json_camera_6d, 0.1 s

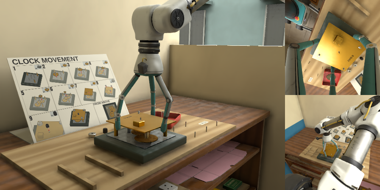R 15 83 785, -1 98 20, -74 -15 66, 142, tips 0 -56 200, 75 44 200, -77 45 200. Base. Camera 320, 0 -98 -20
{"arm": {"position": [0.015, 0.083, 0.785], "rotation": [-0.676, 0.139, -0.724, -0.737, -0.146, 0.660], "gripper": 0.142, "thumb": [0.000, -0.056, 0.200], "index": [0.075, 0.044, 0.200], "middle": [-0.077, 0.045, 0.200]}, "base": [0.000, 0.000, 0.000]}

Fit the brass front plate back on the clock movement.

{"arm": {"position": [0.015, 0.082, 0.785], "rotation": [-0.675, 0.139, -0.724, -0.737, -0.147, 0.659], "gripper": 0.150, "thumb": [0.000, -0.064, 0.200], "index": [0.080, 0.047, 0.200], "middle": [-0.081, 0.048, 0.201]}, "base": [0.000, 0.000, 0.000]}
